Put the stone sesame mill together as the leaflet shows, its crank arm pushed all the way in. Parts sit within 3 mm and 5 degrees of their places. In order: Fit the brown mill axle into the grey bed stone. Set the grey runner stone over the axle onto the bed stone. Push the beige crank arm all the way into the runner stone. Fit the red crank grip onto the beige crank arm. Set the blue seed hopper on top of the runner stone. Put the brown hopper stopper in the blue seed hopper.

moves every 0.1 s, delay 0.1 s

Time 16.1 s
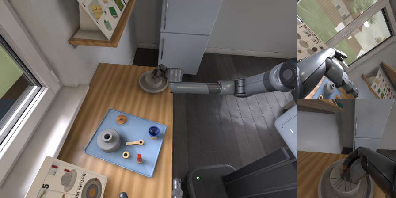C553 R514670433441578520525495597033t516522624i526572625m506572625r487540566e624643379 L505596262477495597597501523096t517513622i529394624m506393625r482393621e612635185

R490469479500496499500
R483478465500493499500e490499500
R478489456499491499500e488501497
R477497453499490499500e487502493
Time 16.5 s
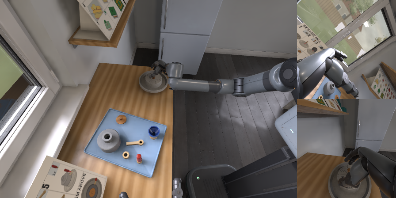C553 R509660422440579515518495598061t516508624i527585625m506585625r487540566e620643378 L505596262477495597597501523096t517513622i529394624m506393625r482393621e612635185

R476498452499488499500e487502492
R477499453500487499500e486502493
R477500452499487499500e486502493
R477500452499486499500e484501493
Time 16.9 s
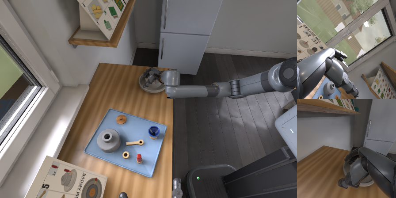C553 R498659402440580504500495600061t516507624i527585625m506585625r487540566e614644375 L505596262477495597597501523096t517513622i529394624m506393625r482393621e612635185

R476500452499486499500e483500493
R476500453499486499500e482499492
R476499453499486499500e481498491
R477499453499486499500e480498491
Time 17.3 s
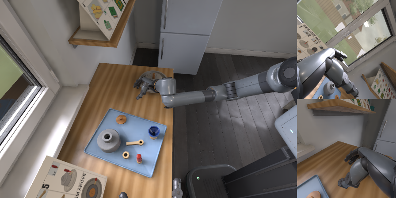C553 R486659381442581491480497598061t516507624i527585625m506585625r487540566e605643372 L505596262477495597597501523096t517513622i529394624m506393625r482393621e612635185

R477500452499486499500
R477500452499486499500
R477499452499487499500
R477499452499488499500
